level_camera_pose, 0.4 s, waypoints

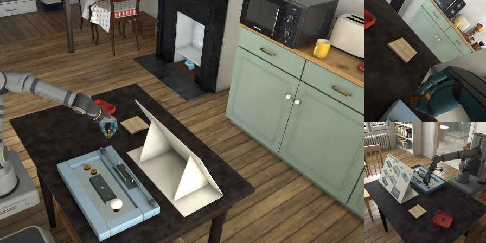R -230 994 1244, 0 100 0, 81 0 58, 6, tips 13 28 105, 20 48 105, 6 47 106. Base. Camera 1851, 5 59 81, 100 -8 0
R443748561500600500581500558006t500500500i500500500m500500500 B500500500

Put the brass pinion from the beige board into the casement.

R442748561500600500581500558000t500510497i499495499m500494497 B498491500
